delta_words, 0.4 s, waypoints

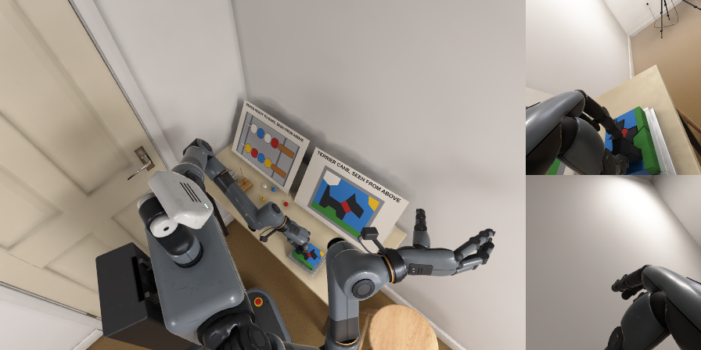R 325 576 264, 64 13 76, 76 -23 -60, 96, tips 17 -13 122, 29 106 123, 6 107 125, -18 107 121. L 48 1166 468, 14 99 -3, -90 14 41, 10, tips 17 -26 124, 25 -62 125, 6 -45 64, -14 -43 56. Base. Camera 1249, -7 81 58, 100 9 0

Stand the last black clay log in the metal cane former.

R left 1 tipaway 0 L right 5 down 8 near 1 tipaway 2 tipleft 7 close 10t503487497i499513496m500500500r500500500 B500500500
